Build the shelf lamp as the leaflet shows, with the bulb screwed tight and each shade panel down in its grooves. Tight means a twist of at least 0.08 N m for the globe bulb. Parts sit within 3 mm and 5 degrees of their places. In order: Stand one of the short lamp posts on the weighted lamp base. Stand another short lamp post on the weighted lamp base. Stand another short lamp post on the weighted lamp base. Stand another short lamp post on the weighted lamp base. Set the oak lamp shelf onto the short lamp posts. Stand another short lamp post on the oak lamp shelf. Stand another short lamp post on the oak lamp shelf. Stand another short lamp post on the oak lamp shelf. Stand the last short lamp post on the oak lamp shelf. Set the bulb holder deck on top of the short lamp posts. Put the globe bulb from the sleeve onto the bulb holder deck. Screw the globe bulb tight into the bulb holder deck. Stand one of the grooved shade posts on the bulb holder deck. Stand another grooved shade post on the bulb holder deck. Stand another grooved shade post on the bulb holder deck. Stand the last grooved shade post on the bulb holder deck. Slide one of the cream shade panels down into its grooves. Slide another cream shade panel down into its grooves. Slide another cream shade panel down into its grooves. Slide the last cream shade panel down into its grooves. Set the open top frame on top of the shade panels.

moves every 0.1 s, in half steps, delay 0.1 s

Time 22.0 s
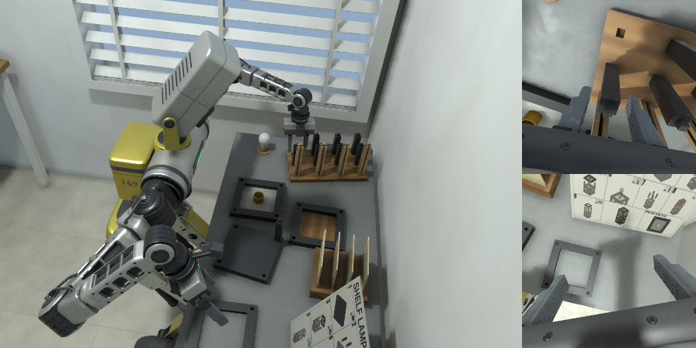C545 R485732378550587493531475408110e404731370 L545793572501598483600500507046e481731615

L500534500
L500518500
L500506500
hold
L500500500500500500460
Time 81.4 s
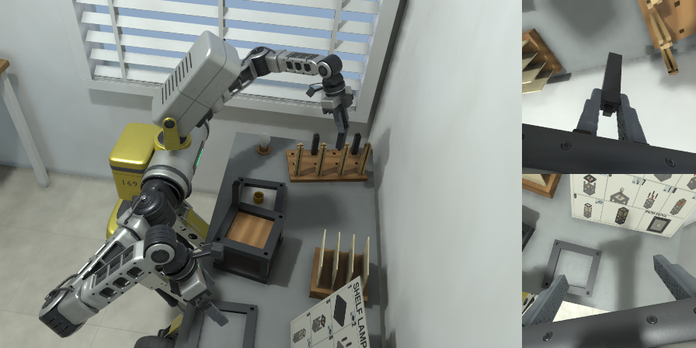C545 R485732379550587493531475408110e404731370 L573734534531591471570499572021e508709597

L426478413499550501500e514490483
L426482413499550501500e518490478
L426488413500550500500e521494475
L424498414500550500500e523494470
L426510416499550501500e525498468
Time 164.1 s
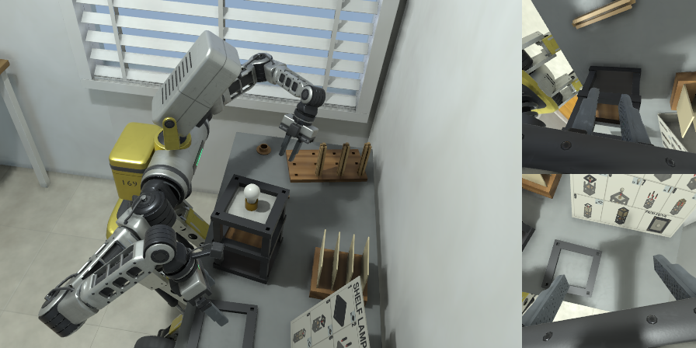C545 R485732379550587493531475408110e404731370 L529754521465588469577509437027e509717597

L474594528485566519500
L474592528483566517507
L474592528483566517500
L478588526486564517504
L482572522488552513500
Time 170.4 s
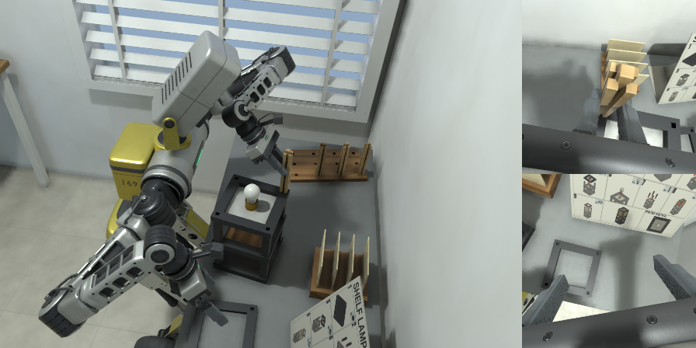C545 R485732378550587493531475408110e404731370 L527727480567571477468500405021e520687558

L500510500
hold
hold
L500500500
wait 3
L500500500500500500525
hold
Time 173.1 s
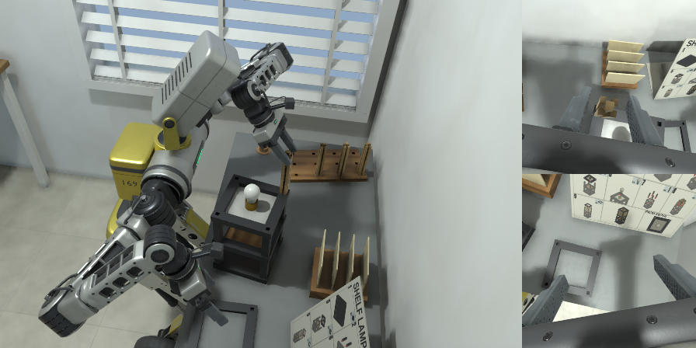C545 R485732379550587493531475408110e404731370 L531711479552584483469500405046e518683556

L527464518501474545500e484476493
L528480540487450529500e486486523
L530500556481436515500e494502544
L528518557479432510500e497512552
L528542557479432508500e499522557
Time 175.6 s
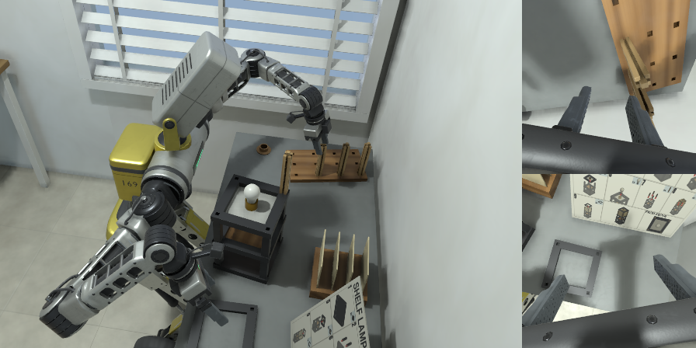C545 R485732379550587493531475408110e404731370 L565764550530595501533489594046e501716604

L525500552483438500500
L518500542486450500500
L514500529490464502500
L507500515496482502500
hold
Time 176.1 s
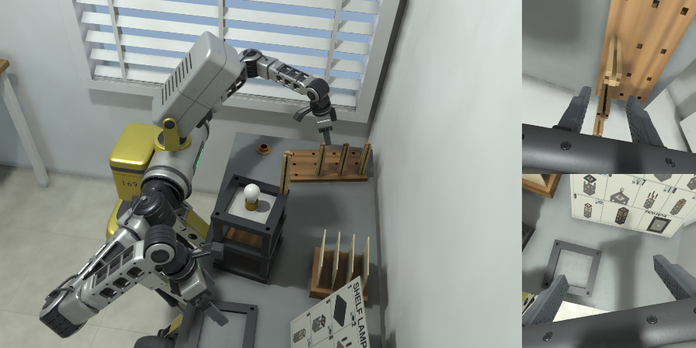C545 R485732379550587493531475408110e404731370 L570764560529596502494500600046e499717605

hold
hold
L499514499e499498501
L499530499500500497500e499504501
L497546500e497510503
L497556500e497514503
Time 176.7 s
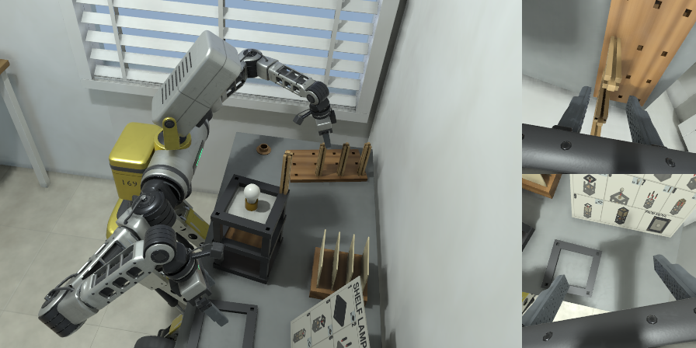C545 R485732378550587493531475408110e404731370 L570768560530595502493500600046e499717606

L500558500
L500558500
L500548500
L500536500
L500518500
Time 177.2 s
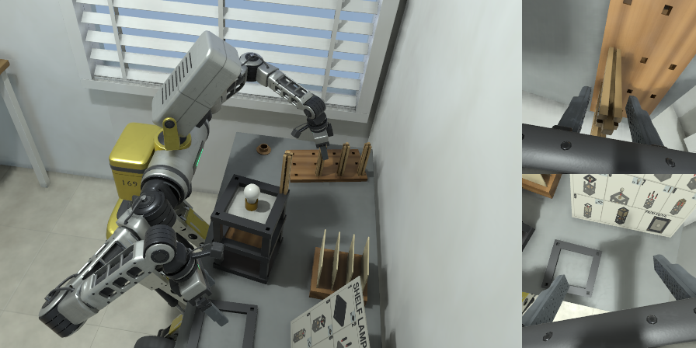C545 R485732378550587493531475408110e404731370 L569783560530595502494500600046e499722606

L500506500
hold
L500500500500500500460
L500500500500500500460
L500500500500500500466
hold
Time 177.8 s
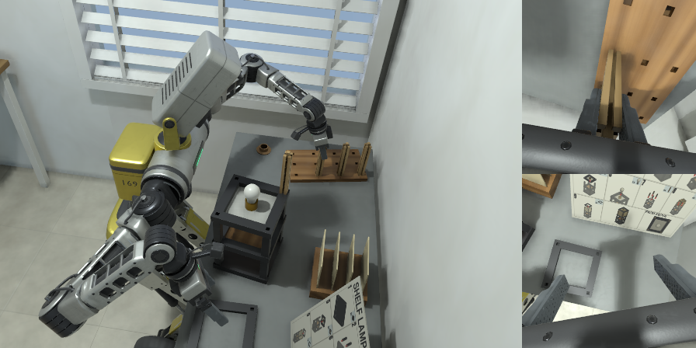C545 R485732378550587493531475408110e404731370 L569784560530595502494500600021e499722606

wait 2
L500480500
L497460497501504501500
L477446481506528506500
L458442463510552510500
L445440453514566511500
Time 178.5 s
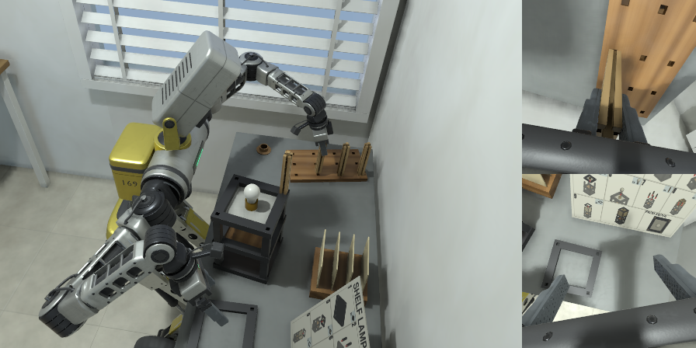C545 R485732379550587493531475408110e404731370 L566775557527596501507497600021e498719606

L442438451516572512500e508472491
L441438449515574514500e512468487
L439438451515574514500
L439438451515574514500
L441438449513574512500
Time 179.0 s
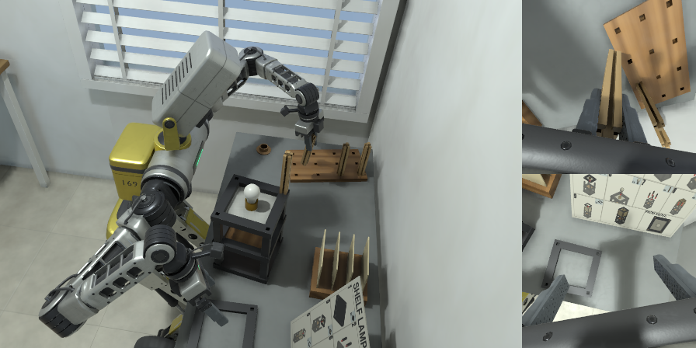C545 R485732378550587493531475408110e404731370 L551759544516599499567489573021e501712603

L441440449510574512500
L439444451507574513500
L441444452507574513500e522468471
L441446452505574513500e522464465
L441446449503574514500e523466464
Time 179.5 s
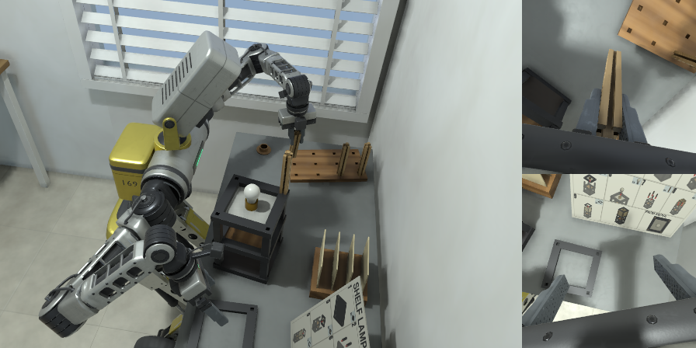C545 R485732379550587493531475408110e404731370 L535743531505600500599495513021e507704595

L441448452502572513500
L441448452500572514500
L441450452498574514500e514458456
L442452451498574514500e511454453
L441452452498572514500e517466447
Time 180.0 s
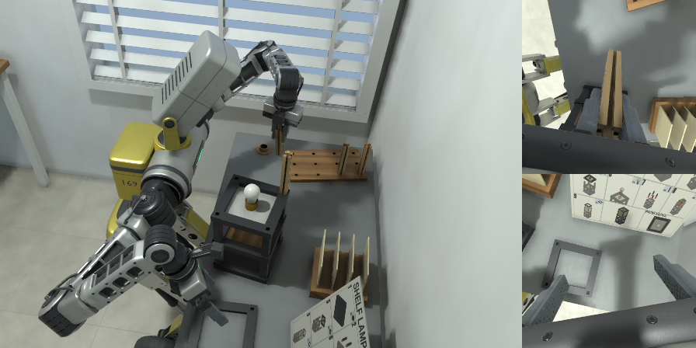C545 R485732378550587493531475408110e404731370 L519729518493600501585506447021e513694584

L441454452496572516500e522476441
L442454453496574516500e515468440
L441458452495574514500e508464439
L441464452493572516500e510474437
L442474453491572516500e517490436
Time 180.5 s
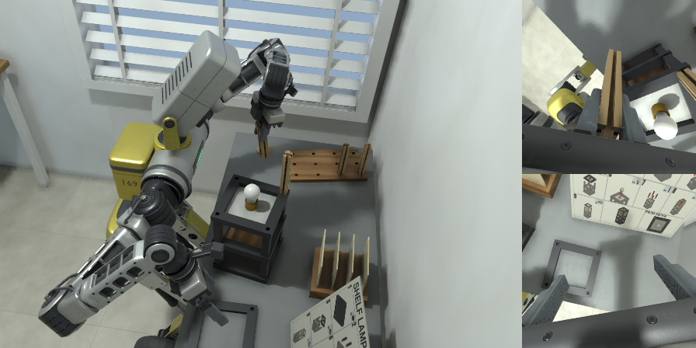C545 R485732378550587493531475408110e404731370 L505718506483598506537512408021e516687571

L442484451489572517500e521502432
L439494439486566517500e520506420
L440498427488558516500e516506410
L445502412492538512500e504496402
L452504399494516506500e490488397
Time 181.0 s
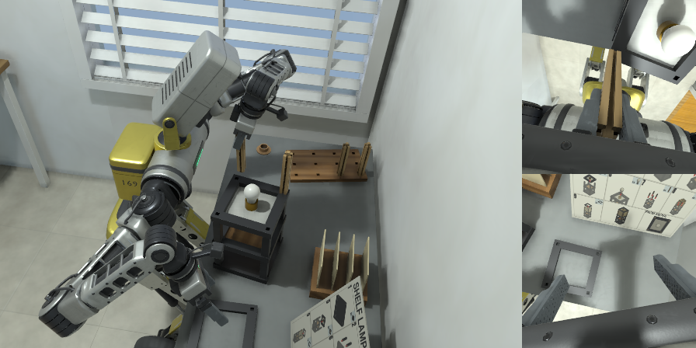C545 R485732379550587493531475408110e404731370 L490714490474596510475503403021e521687551

L459504392e479484397
L463506393e470484400
L466506402e466488410
L472506419e468494423
L486514451e483502457
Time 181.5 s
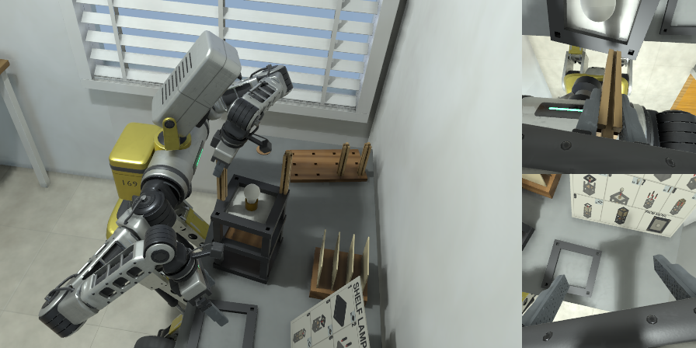C545 R485732378550587493531475408110e404731370 L478715461472595510467500406021e514683520

L497520483e498506487
L501516499e504506501
L501506501500500500500
hold
hold
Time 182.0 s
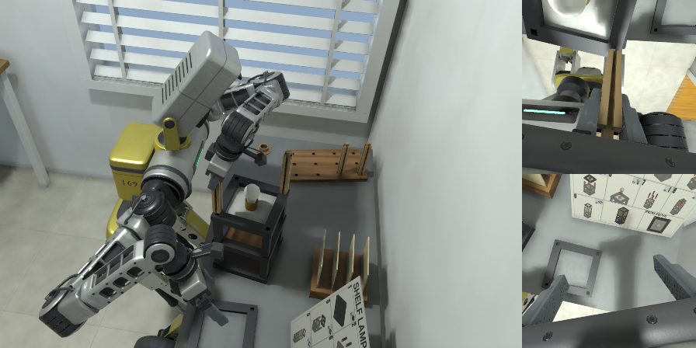C545 R485732378550587493531475408110e404731370 L477719457472595509467500405021e514684518

hold
L500504500
L500510500
L500512500
L500510500
L500510500
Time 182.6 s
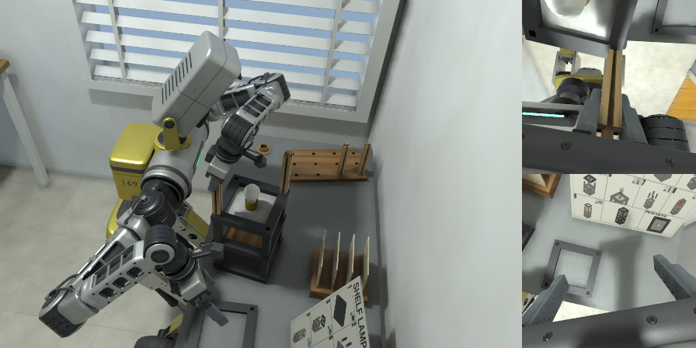C545 R485732378550587493531475408110e404731370 L477721457472595509467500405021e515685518

L500510500
L500512500
L500514500
L500508500
hold
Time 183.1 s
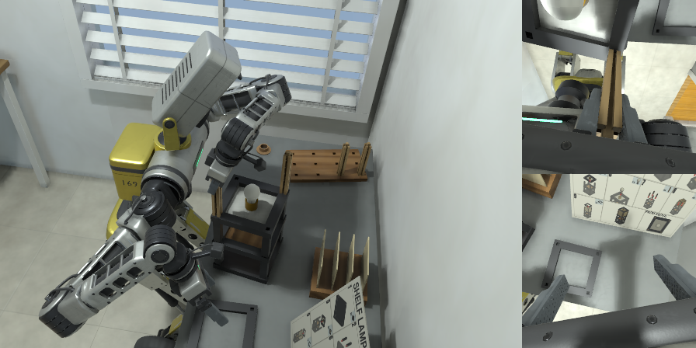C545 R485732378550587493531475408110e404731370 L477723457472595510468500405021e516687518

hold
L500502500500502500524
hold
hold
hold
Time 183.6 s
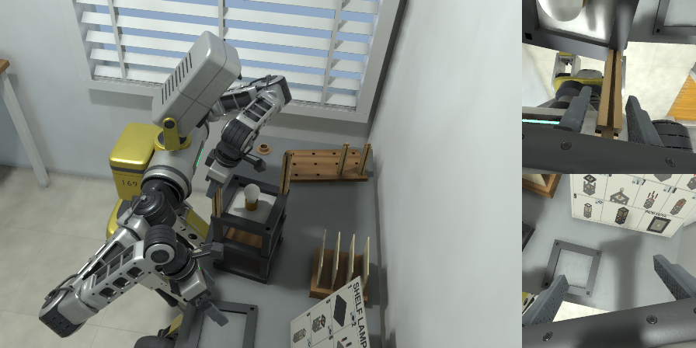C545 R485732378550587493531475408110e404731370 L477724457472595510467500406045e516687518

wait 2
L500476500
L506456497500494500500e487478502
L538464486499472504500e500486517
L574486477496448510500e518504533
L598500472493432513500e527514542
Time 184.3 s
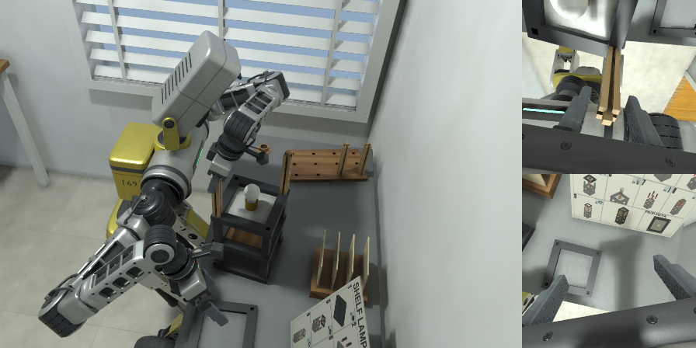C545 R485732378550586493531475408110e403731371 L482717455469595505480499402045e516685521

L604500472493428510500e522514540
L606490487496434504500e515504545
L609482507497440500500e508494546
L611476522498444496500e504488545
L610476527503446494500e500488538
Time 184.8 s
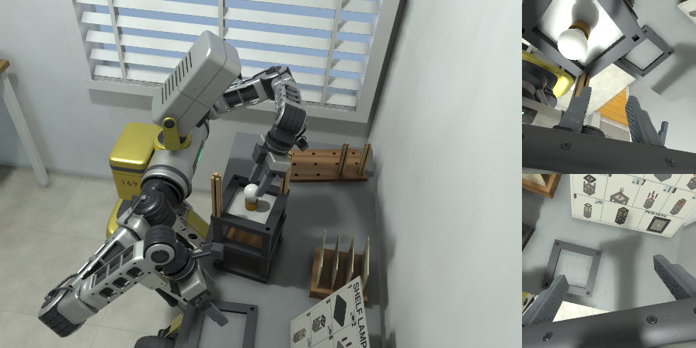C545 R485732378550587493531475408110e403731370 L507715452467593482535495406045e520686531

L610476527503448494500e498488528
L611476528503448494500e495488520
L613476530503448494500e495490511
L610476530501448493500e494490503
L608478531501446493500e494492497
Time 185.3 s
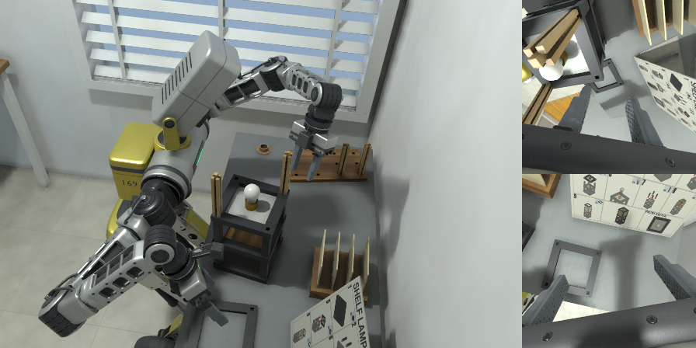C545 R485732378550587493531475408110e403731370 L540708461484594471578494438045e519683537

L601482538501446496500e497496500
L571500562494448503500e506502555
L538522588487450507500e510512617
L523538601488450510500e502520634
L522546598490448510500e493522620
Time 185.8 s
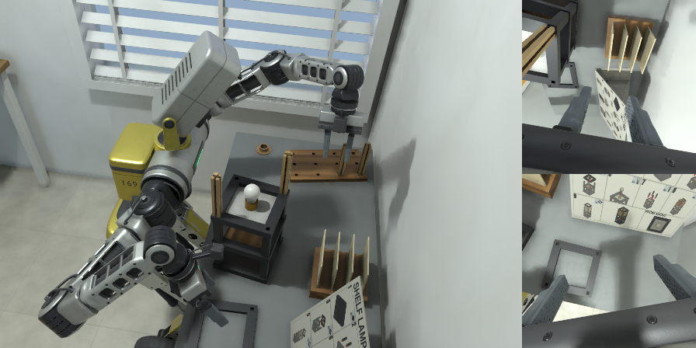C545 R485732379550587493531475408110e404731370 L559709478499593463598494482045e519684556

L529554591497446509500e487522598
L535560591503444508500e485520577
L539562589506442508500e485518563
L541562591506440508500e483516556
L539562592506440508500e481514549
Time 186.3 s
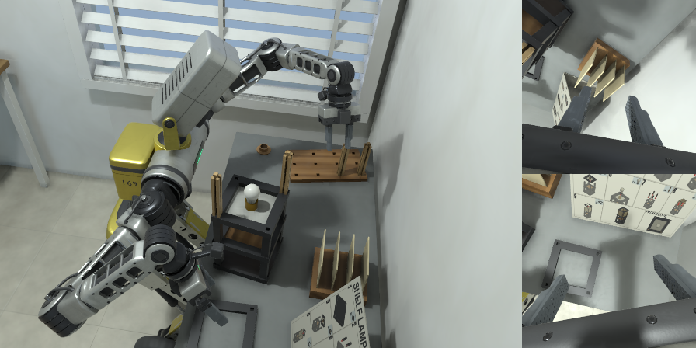C545 R485732378550587493531475408110e403731370 L566722500510593464596500528045e516689574

L538562594507442507500
L538560591507442507500
L538562591506442508500
L538562594506442508500
L538562594507440507500e493514519
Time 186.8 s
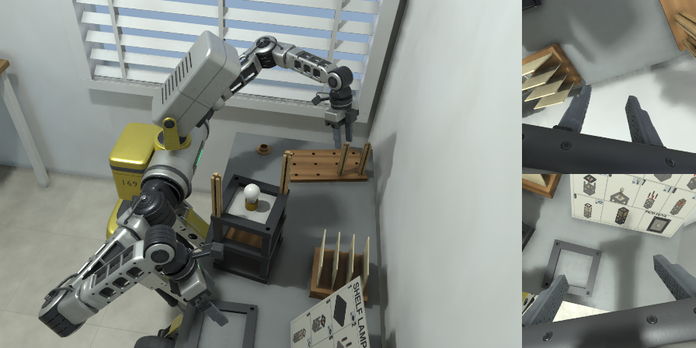C545 R485732378550587493531475408110e404731370 L576739525519595477567504574045e511694585

L536562592507440507500e496512513
L535560591507442507500e500516508
L534562592506442508500e507520504
L532560588506444508500e510520498
L527548573506454506500e510516495
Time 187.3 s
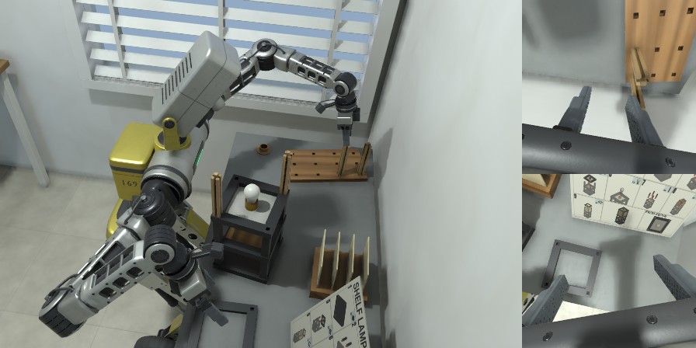C545 R485732379550587493531475408110e404731370 L585755550520598494519502598045e511699589

L520534552504468504500
L511516527501484501500
L503506508501494499500
hold
hold
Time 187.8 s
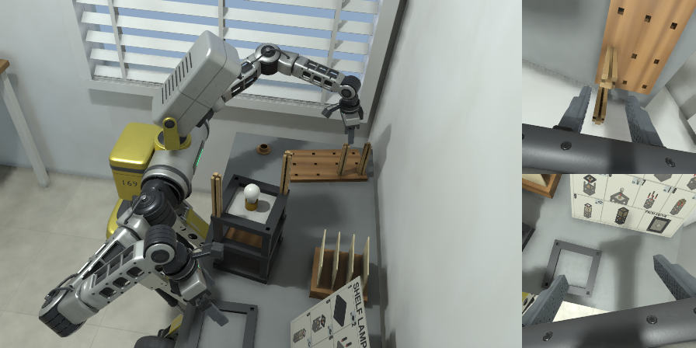C545 R485732379550587493531475408110e404731370 L589763562518598502493500600045e513702588

L501514499
L501532496500502503500
L501548496
L501556496e509534503
L500560500e507534504
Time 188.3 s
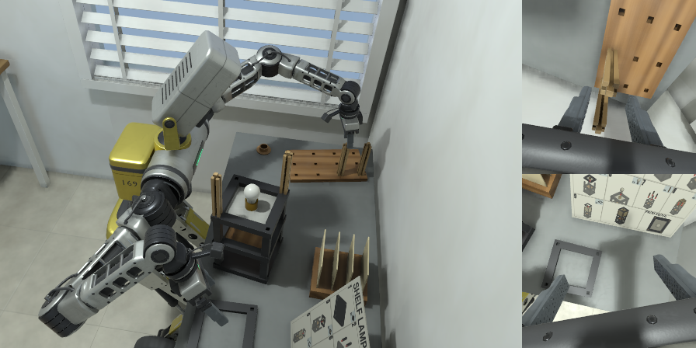C545 R485732378550587493531475408110e404731370 L590769561517599502493500600045e514704588

L499558501
L500548500
L500536500
L500520500
hold
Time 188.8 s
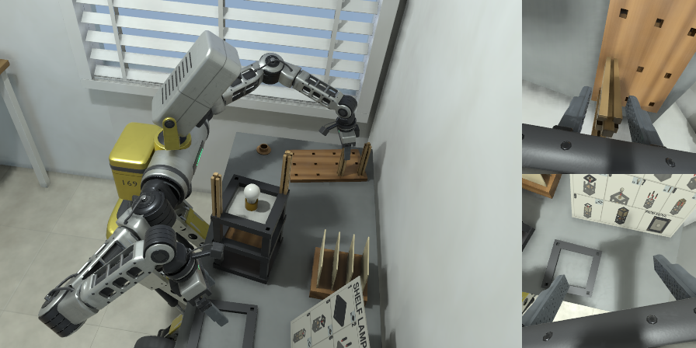C545 R485732378550587493531475408110e404731370 L589783561517599502493500600045e516712588

hold
L500500500500500500460
L500500500500500500460
L500500500500500500463
hold
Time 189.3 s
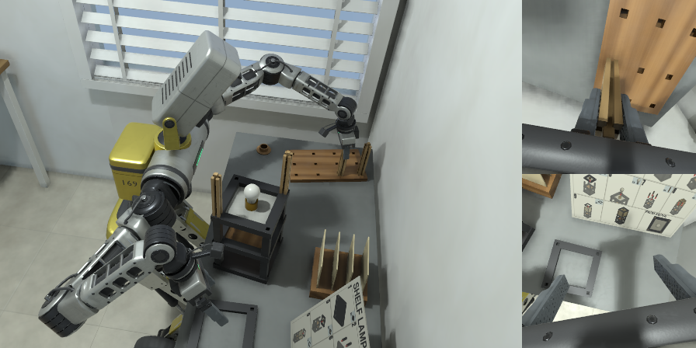C545 R485732378550587493531475408110e404731370 L589784561517599502493500600022e516712588

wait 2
L500480500
L500460494500502500500
L496446463500514500500
L492446429500526500500e509474479
L489442410500532500500e511468471
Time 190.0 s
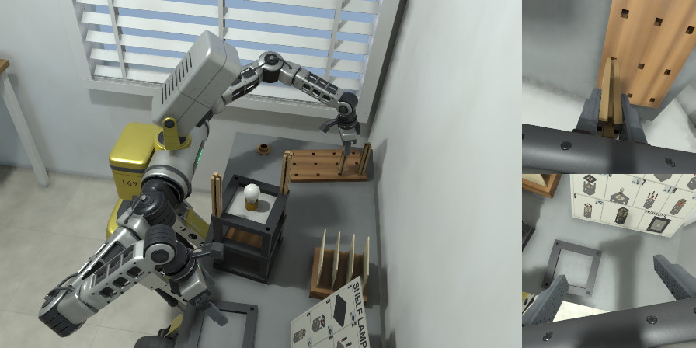C545 R485732379550587493531475408110e404731370 L589777558517599501497500600022e515709588

L486438407500534500500e512468467
L483438407500534500500e510470466
L481438407500536500500e510470463
L475438407499536501500
L471438409499536501500
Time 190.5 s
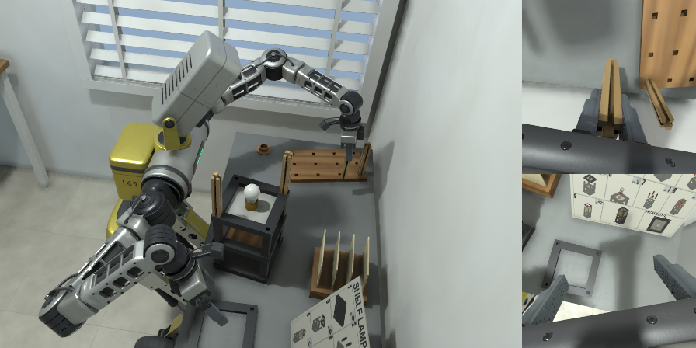C545 R485732378550587493531475408110e404731370 L585759531516599495532499595022e519699577

L468438412500536500500
L465438412500538500500
L460438415500538500500e502470460
L455438416500538500500e499466458
L451438418500538500500e497470459
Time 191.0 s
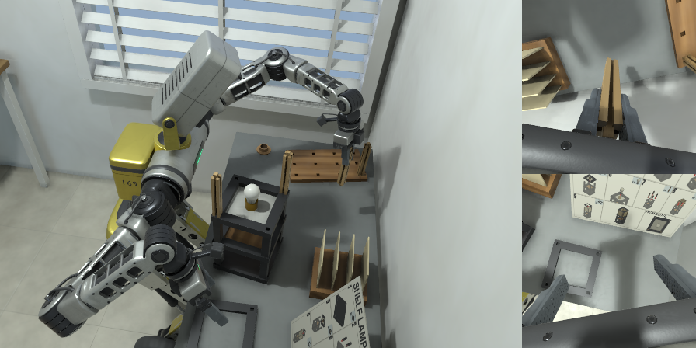C545 R485732378550587493531475408110e404731370 L577744510514599490559500581022e521694569

L451438418499538501500e499474455
L450438419499538501500e497474451
L448438421500538500500e494474448
L446440421500538500500e493474444
L446442421499538499500e491476442
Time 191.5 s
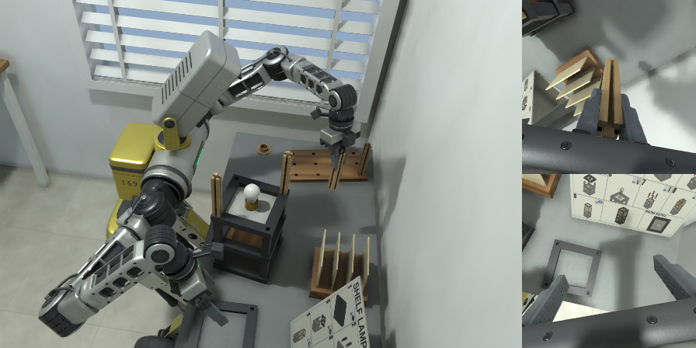C545 R485732378550587493531475408110e404731370 L563726486509599486586500552022e520685552

L440448421499540499500e490480441
L433454423500542500500e488482439
L424462423500542500500e487484441
L420474424499542501500e486486445
L416486429499542501500
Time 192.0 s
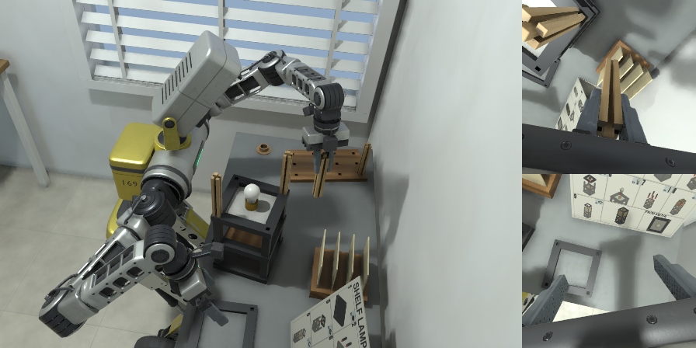C545 R485732378550587493531475408110e404731370 L545714465503599483599500516022e517680537

L412494433500542500500
L406504436500542500500
L406512442500540500500
L414516449499536501500e486498462
L427518458499532501500
